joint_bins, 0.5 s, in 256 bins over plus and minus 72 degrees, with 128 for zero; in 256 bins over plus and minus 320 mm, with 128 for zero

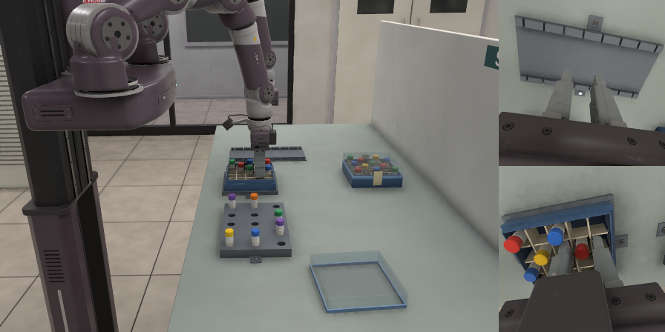R joints -44 61 18 82 0 19 45, 364 109 56, 0 0 -100, 0 -100 0, 29. L joints 32 56 6 104 0 14 -123, 388 396 105, -1 0 -100, 100 -1 -1, 26. Torso joints 880. Base. Camera 330 -1056 510, 0 94 -35, 100 -1 -1

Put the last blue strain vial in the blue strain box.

130 118 130 137 128 127 126 78 128 128 128 128 128 128 128 71 128 128 128 128
